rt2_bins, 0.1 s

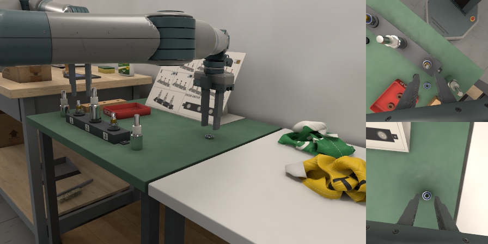R 749 -308 48, 1 0 -100, 2 -100 0, 40. L 501 103 107, 0 0 -100, -77 64 0, 39. Base. Camera 47 -940 323, 65 71 -28, 74 -67 4

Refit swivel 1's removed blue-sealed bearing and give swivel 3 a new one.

0 128 128 128 128 128 128 176 137 136 117 128 128 131 176 128 128 128
